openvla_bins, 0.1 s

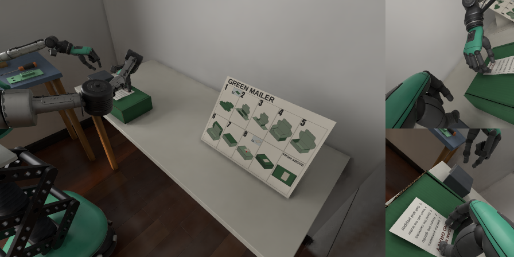R -349 -211 1115, -1 74 67, -74 -45 49, 32, tips 15 25 124, 21 72 125, 4 71 125, -12 73 122, -28 75 109. L -520 -334 1143, 38 64 67, -90 41 13, 9, tips 15 -30 124, 16 -64 125, 6 -43 74, -10 -40 66, -21 -39 60. Base. Camera 1477, 1 -75 -66

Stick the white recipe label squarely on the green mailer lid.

125 124 121 128 128 128 80 128 128 128 128 128 128 128 128 128 128 128 128 128 128 128 128 128 128 128 128 128 24 128 128 128 128 128 128 128 128 128 128 128 128 128 128 128 128 128 128
